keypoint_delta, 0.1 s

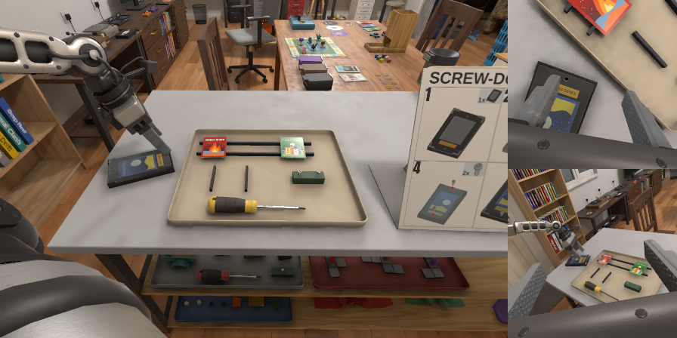R 277 -9 133, -66 15 74, 75 5 66, 110. L -214 341 462, 35 93 14, 50 -6 -86, 70. Base. Head 34 43. Camera 431, 0 68 73, 100 0 0

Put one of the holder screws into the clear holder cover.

R500500500 L563495495490503512488508477 B500500500 E500500
